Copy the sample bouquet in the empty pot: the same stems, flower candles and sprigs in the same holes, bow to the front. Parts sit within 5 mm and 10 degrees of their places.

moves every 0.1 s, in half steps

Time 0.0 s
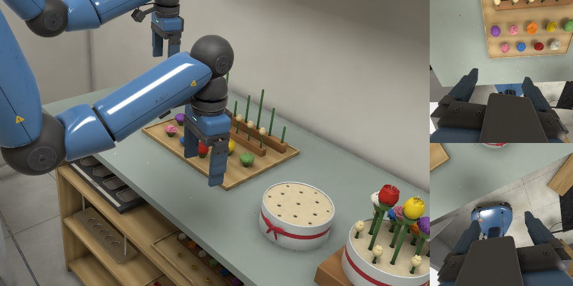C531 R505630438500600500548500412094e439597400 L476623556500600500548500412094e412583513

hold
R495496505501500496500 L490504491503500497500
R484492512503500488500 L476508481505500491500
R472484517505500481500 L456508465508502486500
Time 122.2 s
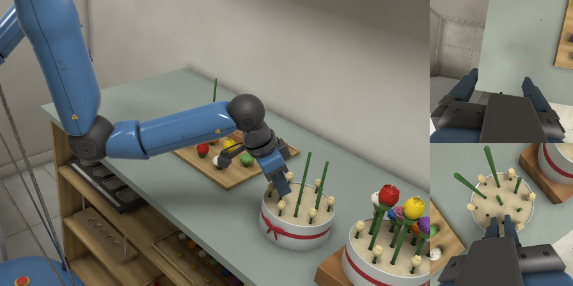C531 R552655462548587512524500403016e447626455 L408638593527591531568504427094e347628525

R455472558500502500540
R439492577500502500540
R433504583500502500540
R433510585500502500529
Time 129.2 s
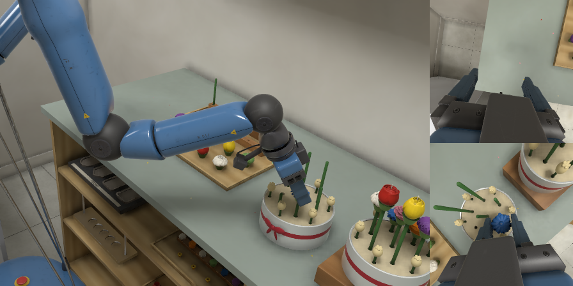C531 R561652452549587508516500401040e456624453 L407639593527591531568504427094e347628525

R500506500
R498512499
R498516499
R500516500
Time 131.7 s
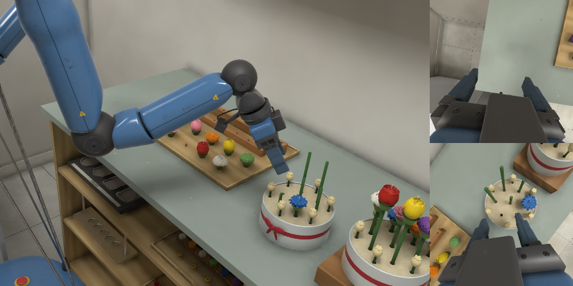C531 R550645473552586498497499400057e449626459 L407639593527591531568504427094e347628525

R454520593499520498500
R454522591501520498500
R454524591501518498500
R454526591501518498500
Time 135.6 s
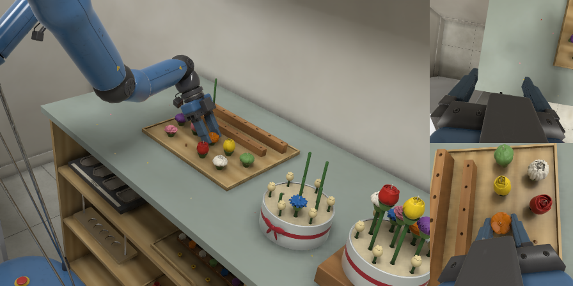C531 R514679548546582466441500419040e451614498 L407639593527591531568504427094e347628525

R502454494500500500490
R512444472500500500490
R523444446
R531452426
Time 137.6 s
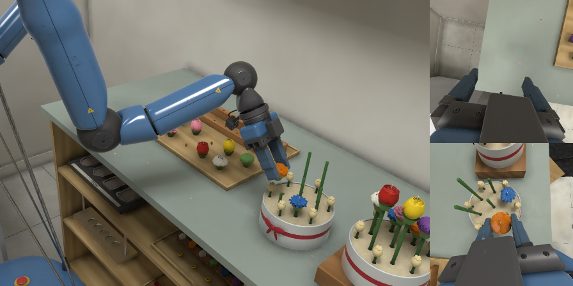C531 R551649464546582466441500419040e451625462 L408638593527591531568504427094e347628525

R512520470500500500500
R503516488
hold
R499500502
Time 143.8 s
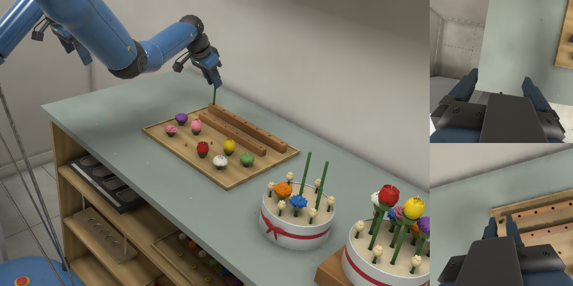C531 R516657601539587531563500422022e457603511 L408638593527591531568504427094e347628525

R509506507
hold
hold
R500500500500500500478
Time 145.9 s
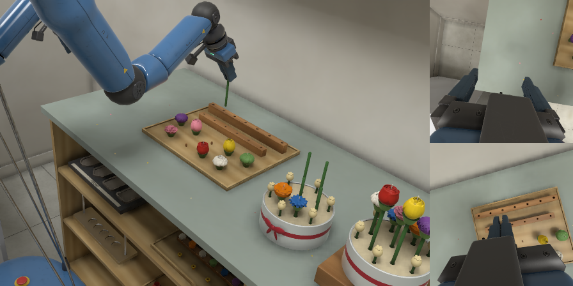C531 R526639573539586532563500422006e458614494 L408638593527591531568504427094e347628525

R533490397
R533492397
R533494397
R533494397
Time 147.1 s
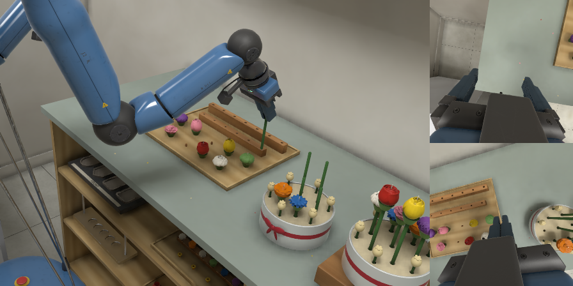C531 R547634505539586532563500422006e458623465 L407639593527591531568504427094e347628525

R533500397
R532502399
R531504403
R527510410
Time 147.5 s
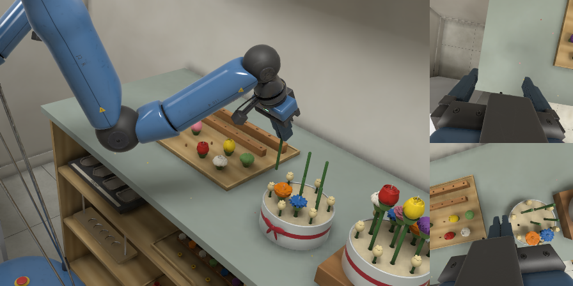C531 R553635486539586532563500422006e461622458 L407639593527591531568504427094e347628525

R520518435
R513524462
R504516485
hold
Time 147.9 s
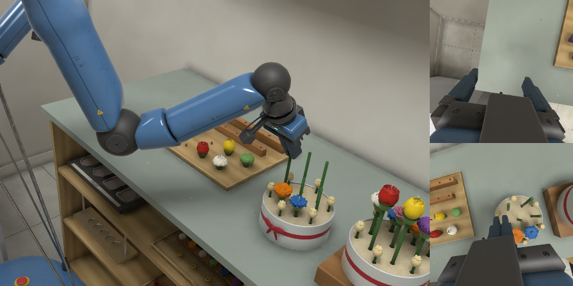C531 R558639473539587532563500422006e462622455 L408638593527591531568504427094e347628525

hold
hold
R500508500
R500514500
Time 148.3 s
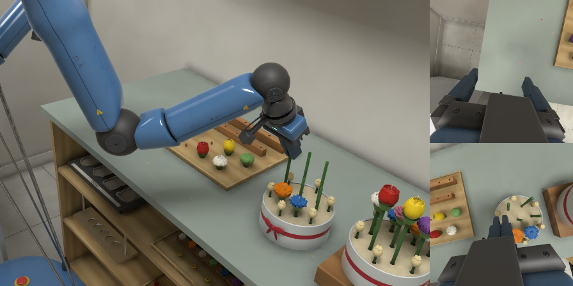C531 R557640473539587531563500422006e462622455 L407639593527591531568504427094e347628525

R500514500
R499514502
R499514502
R498516499
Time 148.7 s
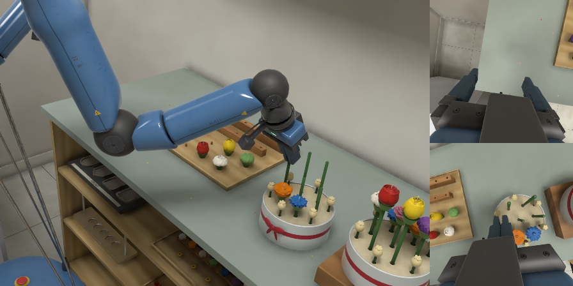C531 R558643474539587531563500422006e461622455 L407639593527591531568504427094e347628525

R498522499
R500528500
R500534500
R500536500
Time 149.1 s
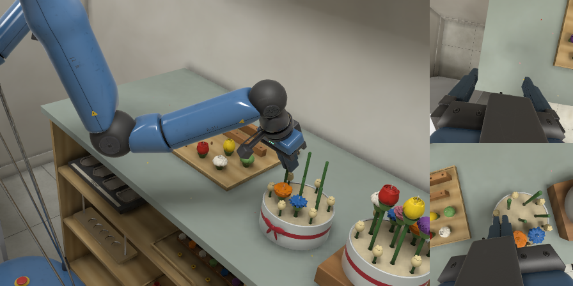C531 R557649474539587531563500422006e459623455 L407638593527591531568504427094e347628525

R500534500
R500526500
R498514499
hold
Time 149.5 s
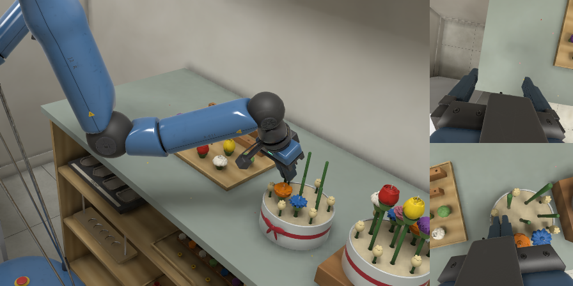C531 R557654474539586531563500422006e457624455 L407638593527591531568504427094e347628525

hold
hold
R500502500499500502510
R500502500499500502509
hold
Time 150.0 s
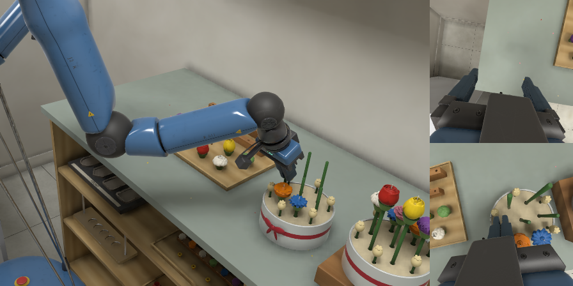C531 R557654474539586531563500422006e457624455 L407639593527591531568504427094e347628525

hold
hold
hold
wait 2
R500474500
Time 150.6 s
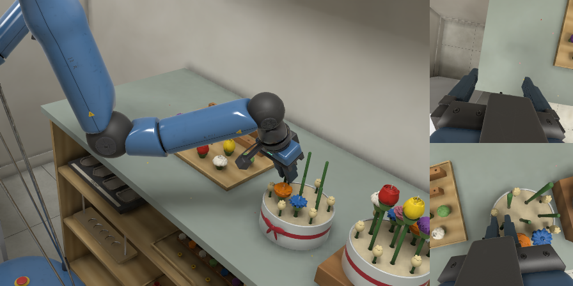C531 R557655474539587531563500422015e457624455 L407638593527591531568504427094e347628525

R500448500
R494440507
R483448516
R461474537500502500500
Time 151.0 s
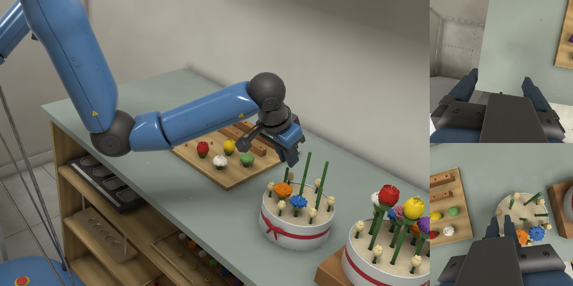C531 R556645475539587531563500422015e459623456 L408638593527591531568504427094e347628525

R439506556500504500540
R429528563500504500540
R428538565500504500540
R428546565502504501540
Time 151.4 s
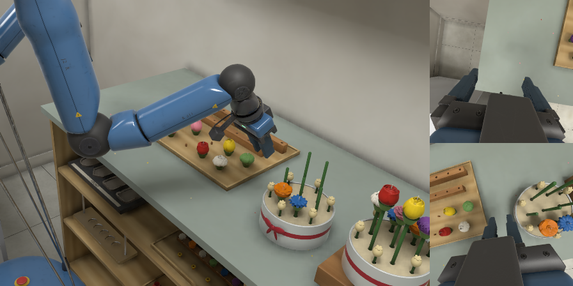C531 R541648488540587530560500420030e445627458 L407639593527591531568504427094e347628525

R430548566502504501527
R431548564
R431548562500502500500
R431548562500504500500
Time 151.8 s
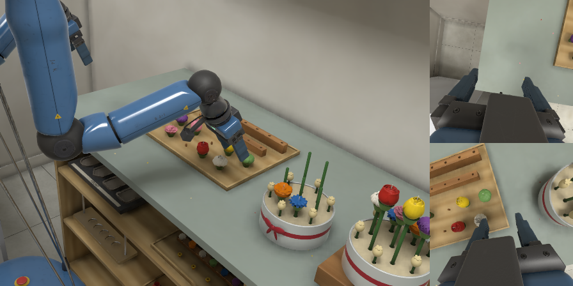C531 R527657501541587529558500419057e430628456 L408638593527591531568504427094e347628525

R434546559500504500500
R448536546
R464526532502502501500
R481514516
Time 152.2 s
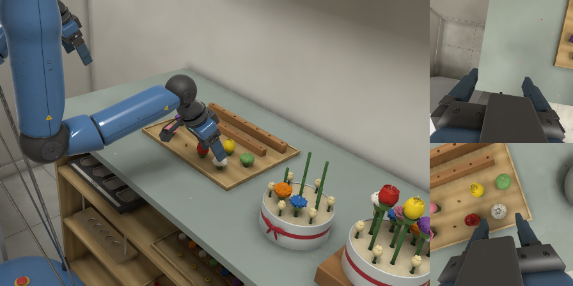C531 R515666512542587528556499417057e424628452 L407639593527591531568504427094e347628525

R495504505
hold
hold
R509514507
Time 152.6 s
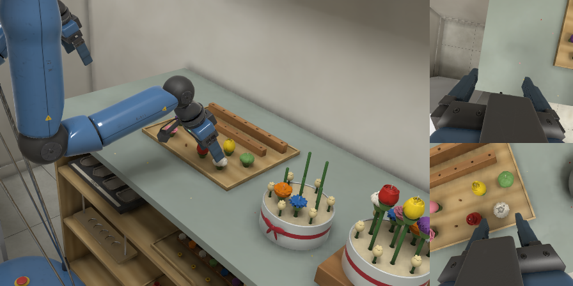C531 R513667513541587528556500417057e424628452 L408639593527591531568504427094e347628525

R518530511
R525538515
R527540516
R523534515
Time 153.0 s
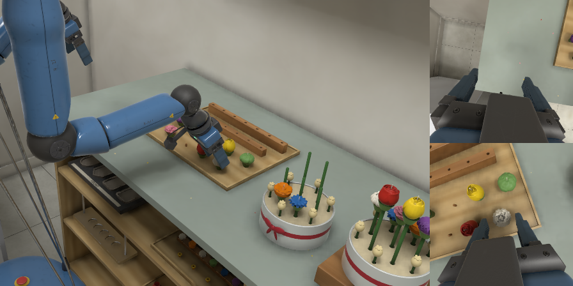C531 R518675516541587528556500417057e428628455 L407639593527591531568504427094e347628525

R516526511
R509514505
hold
R500498500
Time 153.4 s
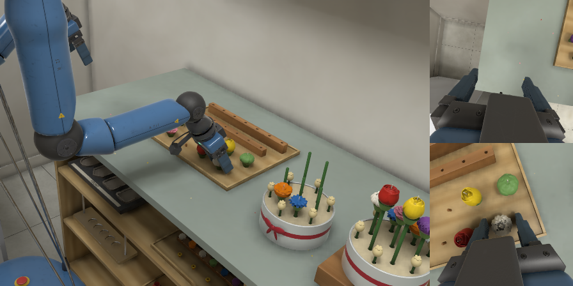C531 R521679518541587528556500417057e430628456 L407639593527591531568504427094e347628525

R500498500500500500479
hold
hold
hold
hold
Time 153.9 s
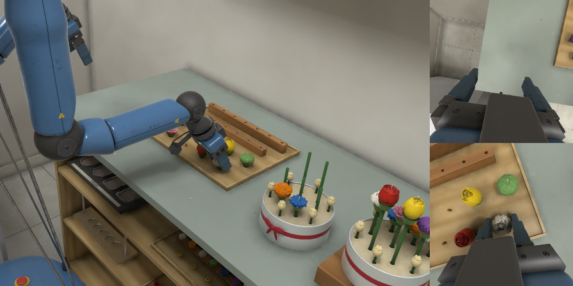C531 R521679518541587528556500417041e430628456 L408639593527591531568504427094e347628525

hold
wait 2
R500476500500500500490
R504450495
R519436476
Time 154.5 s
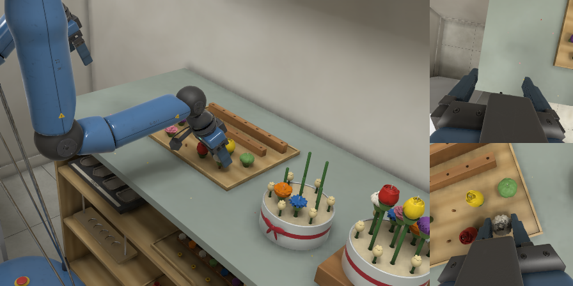C531 R521674517541587528556500417041e430628456 L408639593527591531568504427094e347628525

R534434458
R547438442
R555444434
R558448431
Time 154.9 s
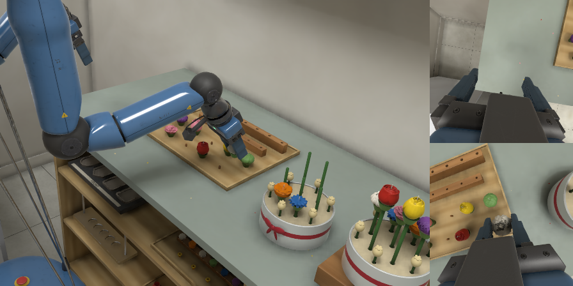C531 R531660506541587528556501417040e435628458 L407639593527591531568504427094e347628525

R559452429
R559454427
R559456427
R561458428
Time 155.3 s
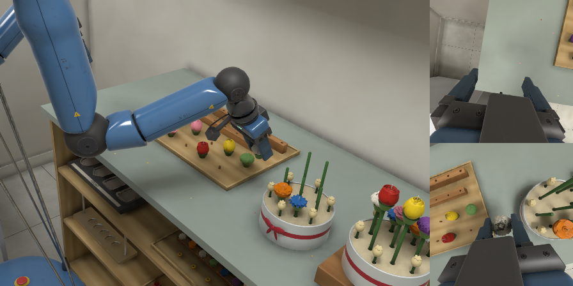C531 R544650490541587528556501417040e446626459 L407639593527591531568504427094e347628525

R561460428
R562462426
R562462424
R562466424
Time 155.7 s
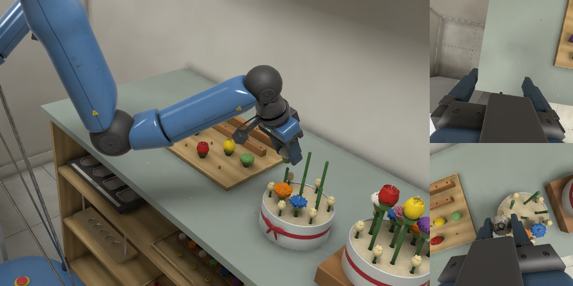C531 R558641474541587528556501417040e460623456 L408639593527591531568504427094e347628525

R562472424
R559484427
R553496436500500500500
R534516458
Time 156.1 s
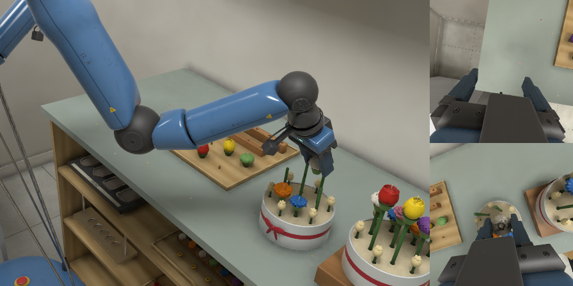C531 R571638458541587529556501417040e473616450 L408638593527591531568504427094e347628525

R516528480
R506520493
hold
hold
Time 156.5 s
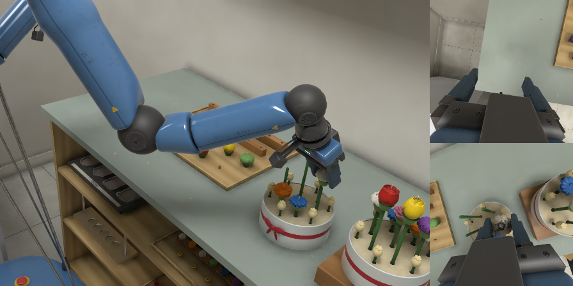C531 R573642455541587528556501417040e474616449 L408639593527591531568504427094e347628525

hold
R498508499
R498514499
R500516500
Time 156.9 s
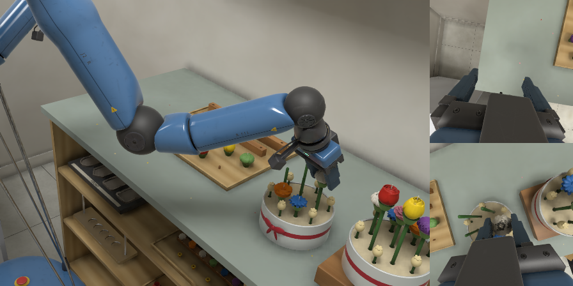C531 R573643455541587528556501417040e473616449 L408639593527591531568504427094e347628525

R499516502
R498518501
R498520499
R500514500
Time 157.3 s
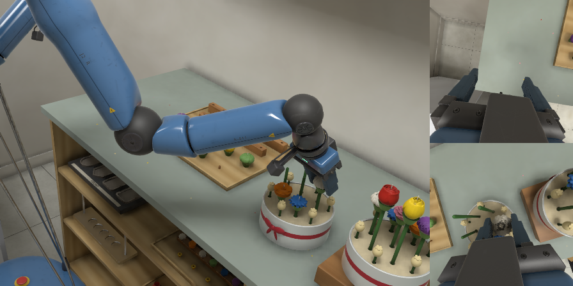C531 R573648455541587528556501417040e472617449 L407639593527591531568504427094e347628525

R500504500
hold
hold
R500502500500500500510
R500502500500500500508
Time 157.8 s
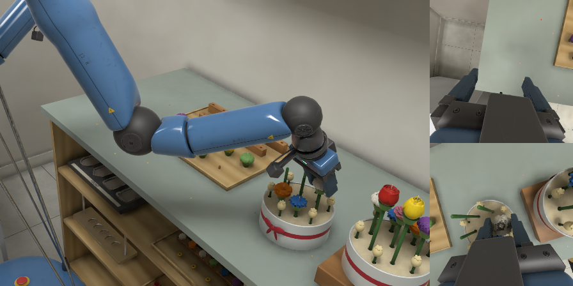C531 R573648455541587528556500417040e472617449 L407639593527591531568504427094e347628525

hold
hold
hold
hold
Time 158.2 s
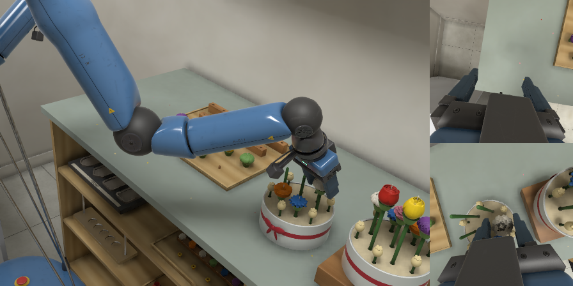C531 R573648455541587528556501417048e472617449 L408639593527591531568504427094e347628525

hold
hold
R500474500
R499450502
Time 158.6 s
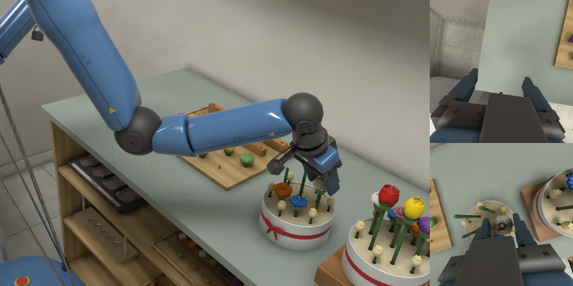C531 R573644455541587528556500417048e472617449 L408638593527591531568504427094e347628525

R493444509
R483454522499498502500
R464472548499496502500
R447492571500496500509
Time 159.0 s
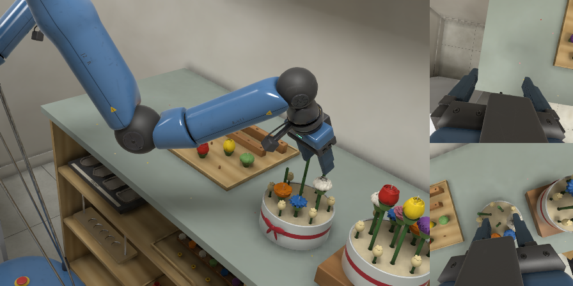C531 R567636463540587529557500418048e472617451 L408638593527591531568504427094e347628525

R438506582500494500500
R435512584500494500500
R435516584500494500500
R438520582502494501500
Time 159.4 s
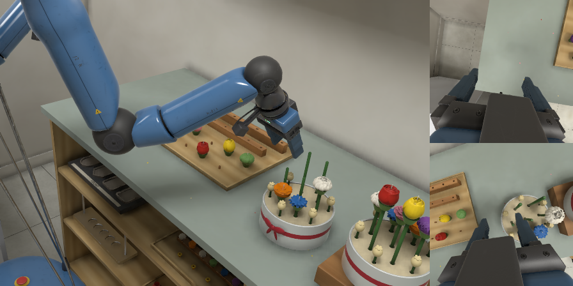C531 R553639481539587530561500420057e460623457 L407639593527591531568504427094e347628525

R438522582502494501500
R438522582500494500500
R437522584500494500500
R438524582500494500500
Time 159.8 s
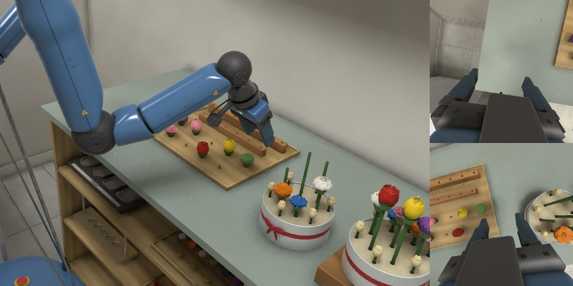C531 R539644500538587531564500423057e448626460 L408639593527591531568504427094e347628525

R438524582502494501500
R438524582502494501500
R438526581500494500500
R438526581500494500500
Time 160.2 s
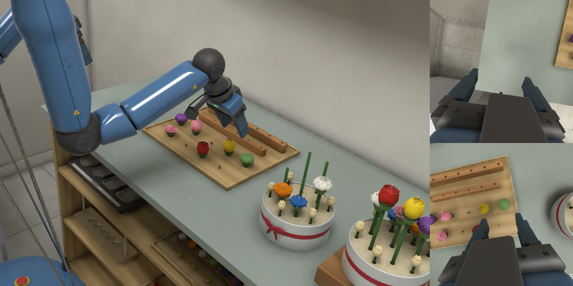C531 R527649515537587533566500425057e440627461 L407638593527591531568504427094e347628525

R438526582502494501500
R438526582502494501500
R438526582500494500500
R436526582500494500500
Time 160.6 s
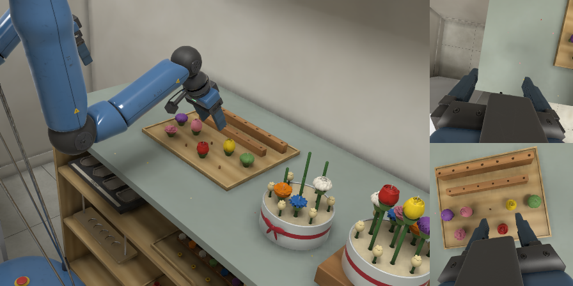C531 R511656536536587534570499428057e436628462 L407638593527591531568504427094e347628525

R438524582502494501500
R438524582502494501500
R438524582500494500500
R438524582500494500500
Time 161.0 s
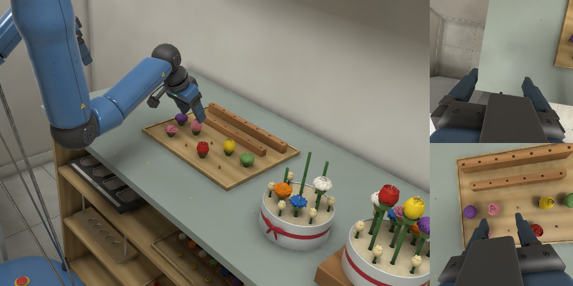C531 R497661554535587536573499431057e436627466 L407638593527591531568504427094e347628525

R441526579502494501500
R444524576502494501500
R454518560
R468510541
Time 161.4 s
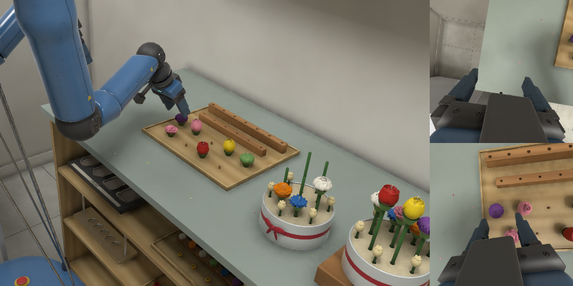C531 R486666569534587537575500433057e436626473 L407639593527591531568504427094e347628525

R484506520499498502500
R494502507
hold
R501498498
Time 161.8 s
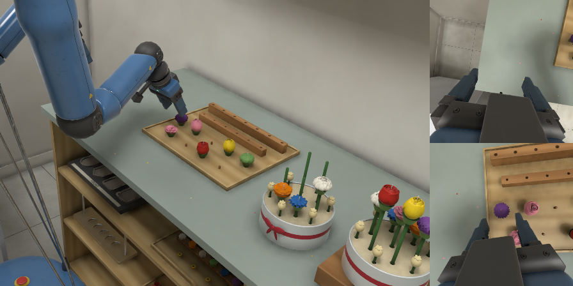C531 R485667570533587537575500434057e437626475 L408638593527591531568504427094e347628525

R502500501
R507514506
R513528514
R518538517
